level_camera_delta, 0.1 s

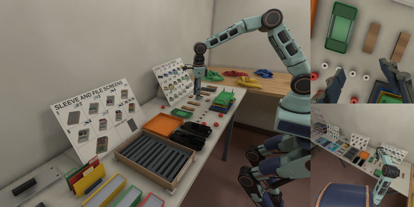R 243 415 958, 0 100 -1, 6 1 100, 73. Base. Camera 1360, -2 44 90, 100 5 0

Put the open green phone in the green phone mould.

R447506481501527501500 B500500500
